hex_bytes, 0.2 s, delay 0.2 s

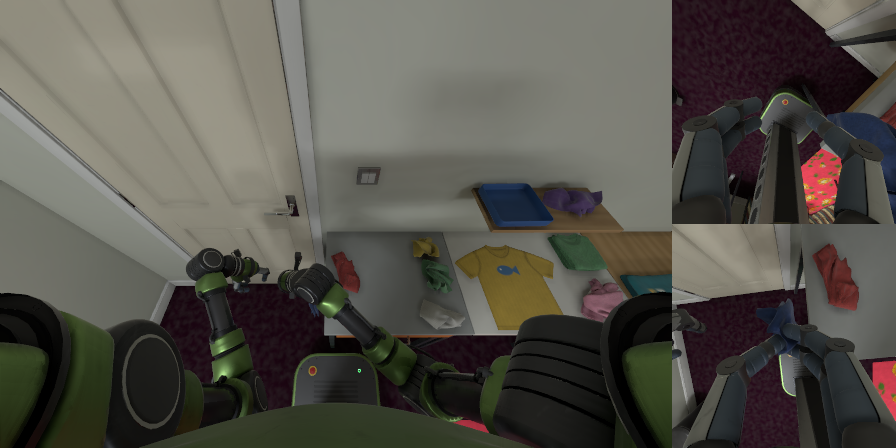R -122 734 279, -1 93 38, 100 2 -2, 0, tips 0 -5 145, 12 7 146, -12 7 147. L -297 795 294, 0 100 0, 89 0 45, 49, tips 0 34 145, 12 -32 146, -12 -32 146. Base. Head 0 55. Camera 1798, 0 82 57, 100 0 0

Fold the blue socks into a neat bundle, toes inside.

800800800800800800FFF8008008008008008008008008008008008008008008009DB800800800800800800800800800800800800800800
